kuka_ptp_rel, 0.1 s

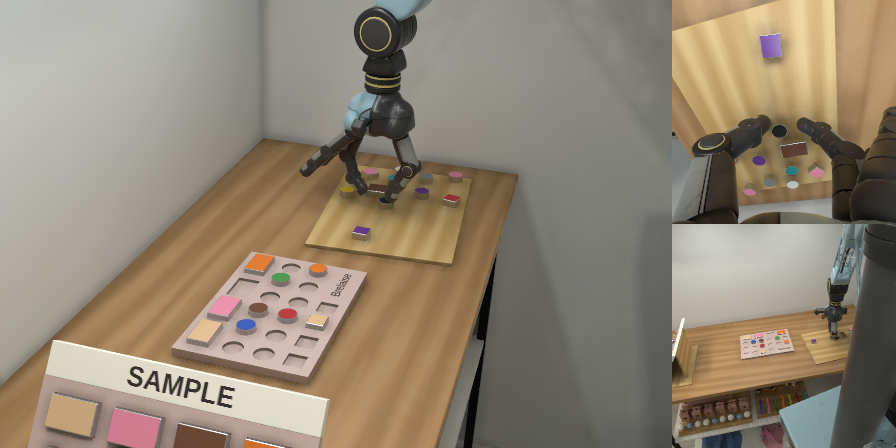R joints 26 40 3 112 -3 27 2, 617 -244 60, 0 1 -100, 92 -40 0, 34, tips 0 -30 176, 30 125 157, 0 28 178, -30 124 157. Torso joints 533. Camera 584 1146 694, 7 -89 -46, -100 -9 3

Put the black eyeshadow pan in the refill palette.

PTP_REL {A1 0.88, A2 0.02, A3 0.12, A4 0.20, A5 0.18, A6 -0.34, A7 -0.53}
GRIP(34.0)
